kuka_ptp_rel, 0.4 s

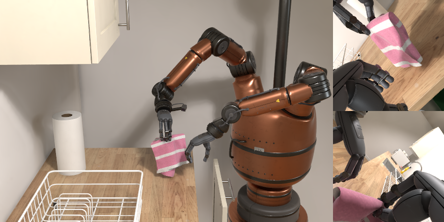R joints -26 64 -49 85 -69 -58 55, 642 -50 1068, 27 32 -91, 61 67 42, 2, tips 13 24 104, 19 38 104, 6 38 106, -10 38 102. L joints 32 68 54 90 -88 32 13, 593 56 1003, 4 -3 -100, -73 68 -5, 39, tips 12 -13 104, 18 -66 105, 3 -65 105, -10 -66 102. Torso joints 238. Camera 1668 1024 1694, -65 -68 -33, -72 69 -1

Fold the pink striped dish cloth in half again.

R: PTP_REL {A1 3.86, A2 -0.34, A3 0.05, A4 8.30, A5 5.04, A6 -8.72, A7 -11.38}
R: GRIP(0.0)
L: PTP_REL {A1 0.03, A2 0.13, A3 -0.09, A4 -0.06, A5 -0.10, A6 -0.10, A7 -0.01}
L: GRIP(39.3)
SET_torso({t1 1.3})
